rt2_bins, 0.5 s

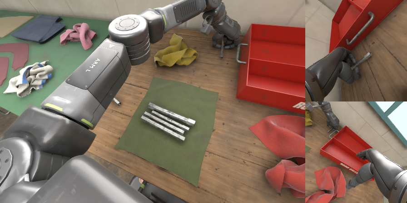R 459 -223 1003, 0 0 -100, 99 10 0, 96, tips 15 -12 123, 21 106 124, 4 106 125, -13 107 122, -28 104 102. L 734 48 797, 21 3 -98, -17 99 0, 4, tips 17 -33 107, 19 -60 107, 6 -44 74, -9 -40 66, -22 -39 60. Base. Head 30 47. Camera 180 38 1191, 40 34 -85, 48 -87 -12

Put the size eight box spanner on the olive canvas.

0 128 128 128 128 128 128 0 128 128 128 128 128 128 128 128 128 128 128 128 128 128 128 128 128 128 128 128 128 255 129 125 126 129 131 126 128 128 125 128 128 125 129 127 126 128 128 128 128 128
